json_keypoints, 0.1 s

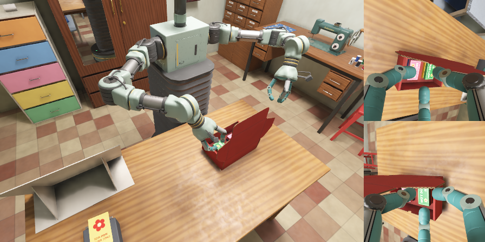R 595 -192 254, 27 50 -82, -48 -67 -57, 29, tips 0 -23 147, 19 11 147, -20 11 147. L 587 176 312, 30 -47 -83, 64 -55 54, 30, tips 0 23 147, 20 -11 147, -20 -12 147. Base. Camera 926 -585 876, -58 39 -71, 55 83 1
{"right": {"points": [562.4, -252.5, 353.1, 606.3, -175.7, 268.4, 582.8, -208.8, 240.5], "thumb": [0.0, -22.8, 146.7], "index": [19.2, 11.0, 146.6], "middle": [-19.9, 11.4, 146.5]}, "left": {"points": [550.7, 233.1, 411.2, 602.6, 162.8, 325.2, 571.0, 189.9, 298.3], "thumb": [0.0, 22.6, 146.6], "index": [20.1, -11.1, 147.1], "middle": [-19.6, -11.5, 146.5]}, "base": [0.0, 0.0, 0.000]}

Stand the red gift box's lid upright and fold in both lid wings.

{"right": {"points": [562.9, -252.4, 352.7, 606.8, -175.4, 268.2, 583.1, -208.7, 240.0], "thumb": [0.0, -22.2, 145.9], "index": [19.6, 11.0, 146.7], "middle": [-20.2, 11.6, 146.7]}, "left": {"points": [558.2, 242.4, 362.9, 604.4, 166.9, 278.2, 579.1, 198.6, 250.4], "thumb": [0.0, 22.1, 146.6], "index": [20.4, -11.0, 147.2], "middle": [-19.6, -11.7, 146.5]}, "base": [0.1, 0.2, 0.000]}
